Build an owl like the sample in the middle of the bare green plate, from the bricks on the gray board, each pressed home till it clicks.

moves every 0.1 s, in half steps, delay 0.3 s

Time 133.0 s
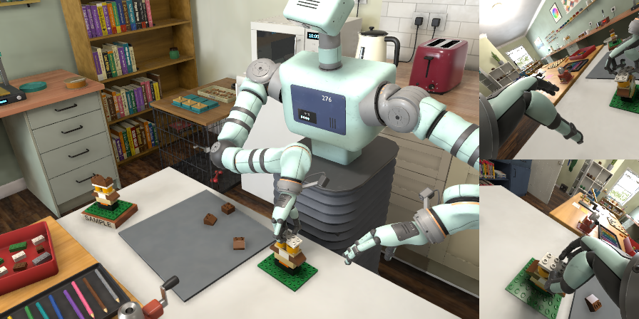C529 R524661435520596480428500430017t515519591i514558592m505538554e482639513 L558637393465591520592530526081t513510603i518411604m503410605e653617430

R498496503
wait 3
R498496503487496499500
R497498505477490496500
R499498506483492497500
R500498504
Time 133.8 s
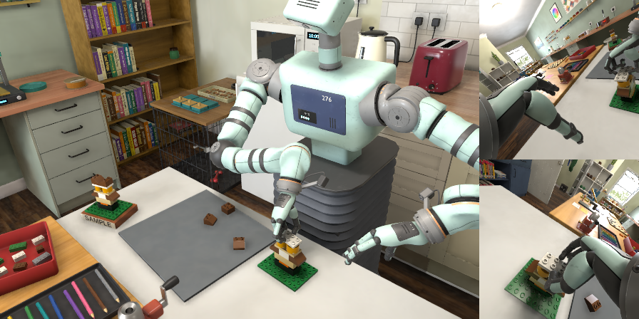C529 R524661435520596480428500430017t515519591i514558592m505538554e482639513 L558637393465591520592530526081t513510603i518411604m503410605e653617430

hold
hold
R501498503
hold
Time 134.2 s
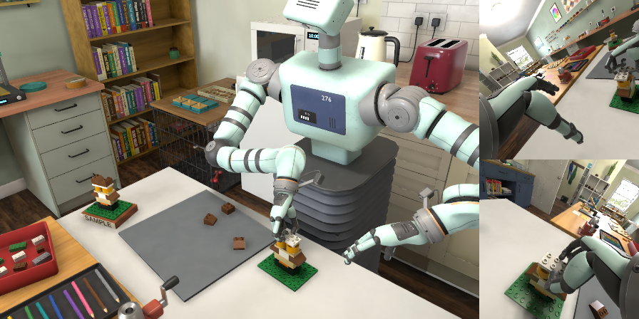C529 R523661436522593470431493428017t515519591i514558592m505538554e478640517 L558637393465591520592530526081t513510603i518411604m503410605e653617430

Rt499502499
R501498503498500499500
R501500503497498498500
R501502503e493494501
R501504503
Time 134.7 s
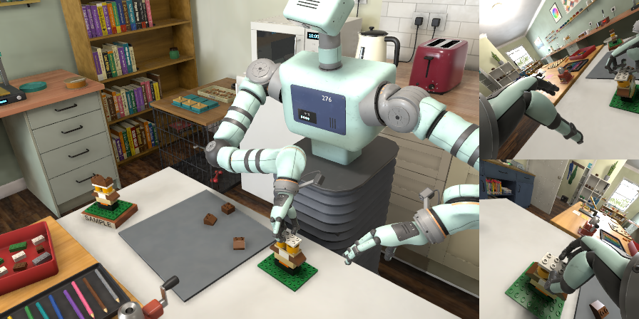C529 R523661436522593470431493428017t515519591i514558592m505538554e478640517 L558637393465591520592530526081t513510603i518411604m503410605e653617430

hold
hold
R499498502i501496499
R499496502t499501500i500499500
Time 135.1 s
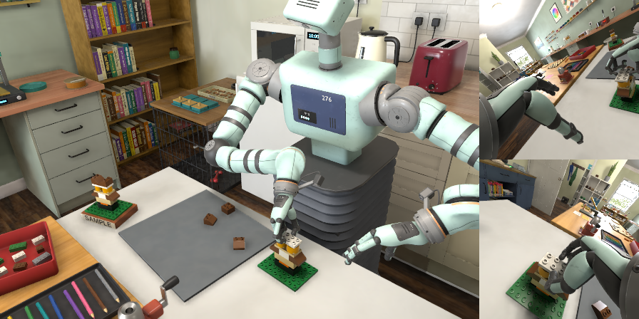C529 R524662435523592469432492427017t515519591i514558592m505538554e477640518 L558637393465591520592530526081t513510603i518411604m503410605e653617430

Rt500499500i500501500
R501494503499500502500t500498500i500502500
R502484504498500508500t500497500i500502500
R501474503498502515500t499496500i499505500m500500502
R495472497500506525500t499495500i499507500m500499504
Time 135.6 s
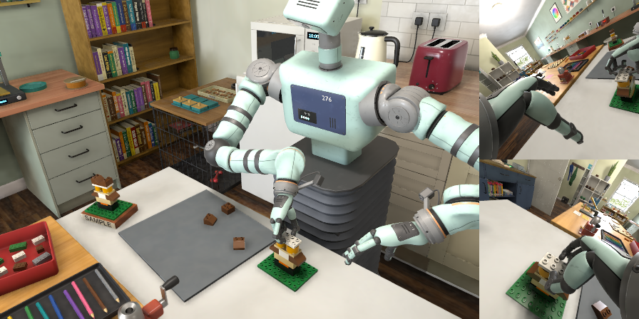C529 R524662435523592469432492427017t514519591i514558592m505538554e477640518 L558637393465591520592530526081t513510603i518411604m503410605e653617430

R490472490497508533500m500500505
R486474488496508535500m500500505
R486474488498510536500m500500504e521484471
R486474488498510536500m500499503
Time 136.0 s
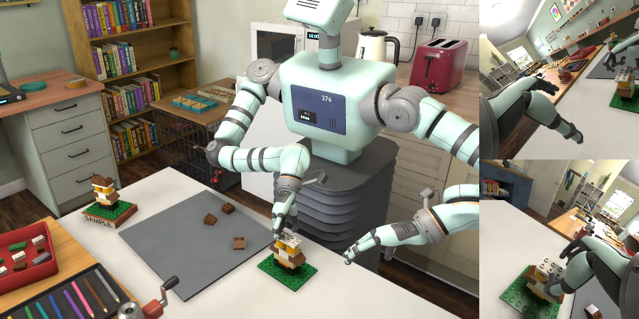C529 R523659435515594468432486428022t514515591i514562592m505538555e480639515 L558637393465591520592530526081t513510603i518411604m503410605e653617430

R486476488496510535500
R485476489497512530500
R485476489496510523500
R490484494498504512500
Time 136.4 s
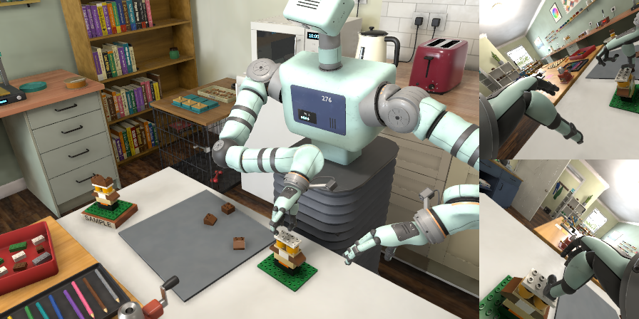C529 R519653431484593467434465434027t513512591i513567592m505537562e485636509 L558637393465591520592530526081t513510603i518411604m503410605e653617430

hold
hold
hold
hold
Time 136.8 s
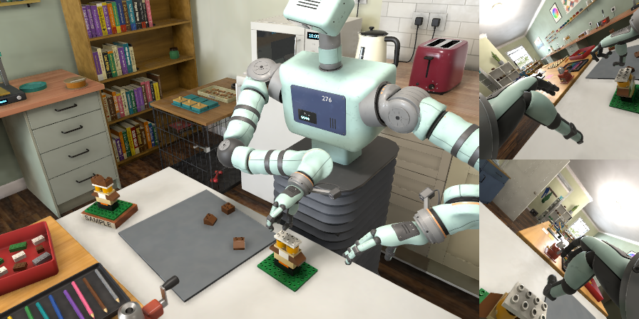C529 R516649429466588466437452439027t513512591i513567592m505536562e488634506 L558637393465591520592530526081t513510603i518411604m503410605e653617430

R501496503t500499503i500503504m500500504
Rt501493510i501510511m499502518
Rt501485512i502517512m498519535
Rt501481509i503515508m498547537
Rt501484503i504511502m499546524
Rt499492500m500532509
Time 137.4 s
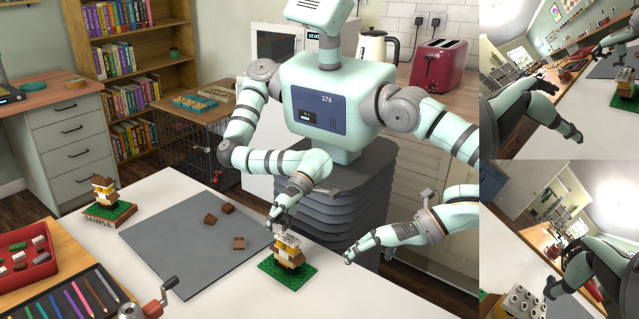C529 R515649429466588466437452438031t514510595i513571597m505536568e488634506 L558637393465591520592530526081t513510603i518411604m503410605e653617430

Rt498496499m500517500
hold
Rt499499500
Rm500501500
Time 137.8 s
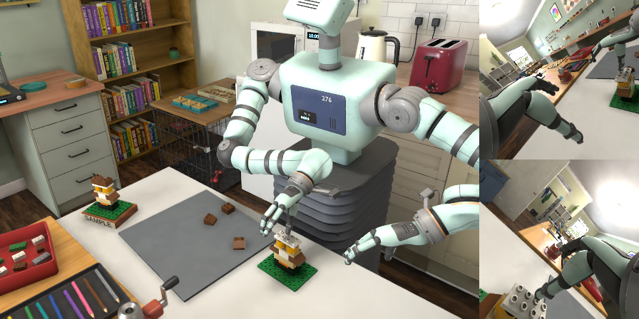C529 R515649429466588466437452438080t515491604i517589604m503582606e488634506 L558637393465591520592530526081t513510603i518411604m503410605e653617430

R501504503
R501518503
R501522503
R498518503e498496499
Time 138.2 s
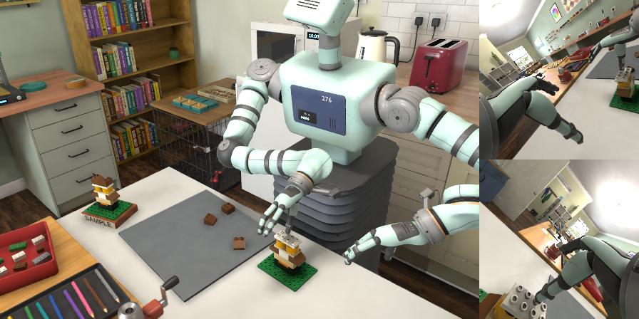C529 R515649429466588466437452438080t513489603i517589604m503590605e488634506 L558637393465591520592530526081t513510603i518411604m503410605e653617430

R498512503e497494498
R499516502
R497518501
R496524500
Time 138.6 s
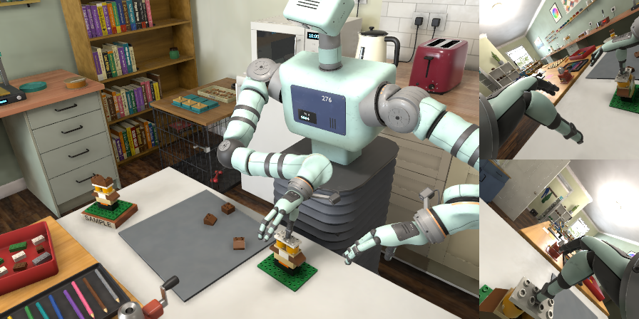C529 R515652429466588466437452439080t513489603i517589604m503589605e488634506 L558637393465591520592530526081t513510603i518411604m503410605e653617430

R496524500
Rt500497499
R497516498
R497506498t499495498
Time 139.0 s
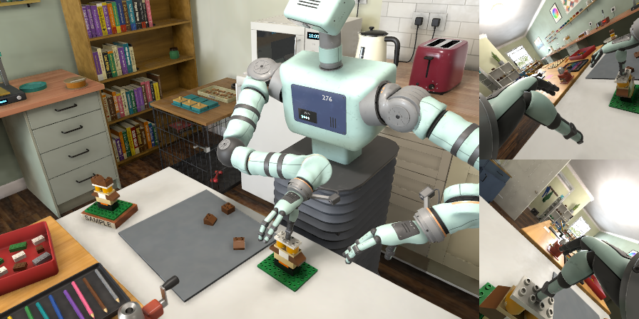C529 R516653429467588467437453438080t513491604i517589604m503589605e488634506 L558637393465591520592530526081t513510603i518411604m503410605e653617430

R497494501
R499480502t500496499
R500476504t499497499
Rt500501500
